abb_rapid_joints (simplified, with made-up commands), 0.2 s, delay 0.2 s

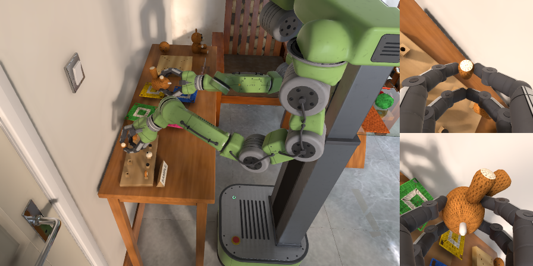R joints -21 -62 64 100 108 52 -106, 504 -195 976, 94 -28 -22, 4 -53 85, 38, tips 20 -30 145, 18 24 145, -18 22 146, -18 -30 146. L joints -19 -15 49 79 144 83 -47, 611 66 872, 70 -3 -71, 52 -66 54, 14, tips 19 14 146, 18 -15 147, -18 -5 142, -18 5 142. Torso joints 663. Base. Camera 319 784 1643, 2 -72 -70, -100 -5 2
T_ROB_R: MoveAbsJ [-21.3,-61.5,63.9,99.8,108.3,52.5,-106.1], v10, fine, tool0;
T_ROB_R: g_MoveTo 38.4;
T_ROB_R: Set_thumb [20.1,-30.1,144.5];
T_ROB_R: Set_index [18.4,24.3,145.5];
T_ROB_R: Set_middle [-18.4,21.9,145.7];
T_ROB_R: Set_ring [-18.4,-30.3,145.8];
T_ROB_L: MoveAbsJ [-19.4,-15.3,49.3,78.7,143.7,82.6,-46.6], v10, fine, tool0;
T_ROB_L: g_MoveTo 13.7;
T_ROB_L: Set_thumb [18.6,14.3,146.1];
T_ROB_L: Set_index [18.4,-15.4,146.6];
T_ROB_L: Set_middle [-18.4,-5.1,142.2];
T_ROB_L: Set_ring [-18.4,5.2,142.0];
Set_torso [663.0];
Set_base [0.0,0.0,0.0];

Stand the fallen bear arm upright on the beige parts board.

T_ROB_R: MoveAbsJ [-21.3,-61.5,63.9,99.9,108.3,52.5,-106.0], v10, fine, tool0;
T_ROB_R: g_MoveTo 23.4;
T_ROB_R: Set_thumb [18.1,15.1,123.3];
T_ROB_R: Set_index [18.4,-30.8,105.4];
T_ROB_R: Set_middle [-18.4,-31.1,94.6];
T_ROB_R: Set_ring [-18.4,30.6,102.6];
T_ROB_L: MoveAbsJ [-20.3,-16.9,50.9,78.2,144.4,81.6,-63.8], v40, fine, tool0;
T_ROB_L: g_MoveTo 0.3;
T_ROB_L: Set_thumb [18.6,-8.3,135.2];
T_ROB_L: Set_index [18.4,17.8,129.4];
T_ROB_L: Set_middle [-18.4,13.8,131.6];
T_ROB_L: Set_ring [-18.4,-13.8,131.5];
Set_base [0.0,-0.1,0.0];
